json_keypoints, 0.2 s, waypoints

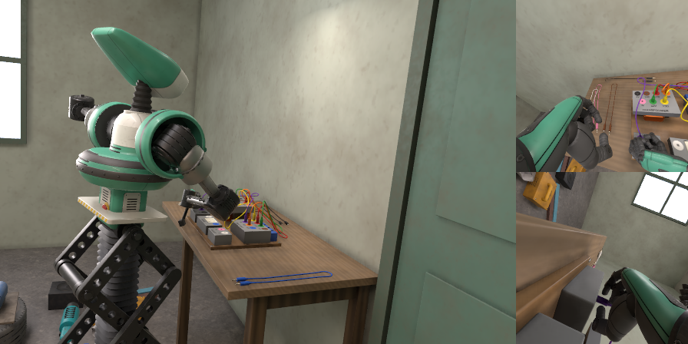R 465 274 69, 93 15 -33, -16 99 0, 10, tips 16 28 106, 18 65 108, 7 43 70, -10 42 61, -22 40 55. L 429 355 273, 7 -29 -95, -97 -25 0, 10, tips 17 -29 106, 18 -65 108, 7 -43 74, -10 -40 66, -21 -39 60. Base. Camera -547 -1259 545, 64 75 -16, 76 -64 9
{"right": {"points": [352.7, 256.1, 108.7, 467.1, 258.7, 69.5, 462.4, 288.7, 69.5], "thumb": [15.9, 28.5, 106.0], "index": [17.5, 65.0, 108.0], "middle": [6.5, 42.7, 70.0], "ring": [-9.8, 42.0, 60.5], "little": [-21.7, 39.8, 54.7]}, "left": {"points": [420.0, 390.1, 387.3, 414.5, 351.0, 273.0, 443.3, 358.6, 272.9], "thumb": [17.2, -29.2, 106.2], "index": [17.5, -64.8, 107.6], "middle": [6.5, -43.4, 74.2], "ring": [-9.8, -40.0, 66.1], "little": [-21.3, -39.2, 59.9]}, "base": [0.0, 0.0, 0.000]}

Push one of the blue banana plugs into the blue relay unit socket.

{"right": {"points": [346.7, 255.1, 107.9, 461.0, 257.8, 68.6, 456.4, 287.3, 68.6], "thumb": [16.2, 28.5, 105.9], "index": [17.8, 65.8, 107.9], "middle": [6.5, 43.7, 72.9], "ring": [-9.8, 41.2, 63.7], "little": [-20.8, 38.7, 58.5]}, "left": {"points": [420.1, 390.2, 387.2, 414.5, 351.1, 272.9, 443.4, 358.7, 272.8], "thumb": [16.7, -28.5, 106.5], "index": [17.2, -65.3, 107.6], "middle": [6.5, -43.4, 73.7], "ring": [-9.8, -39.9, 66.1], "little": [-21.2, -39.2, 59.4]}, "base": [-0.1, -0.1, 0.000]}
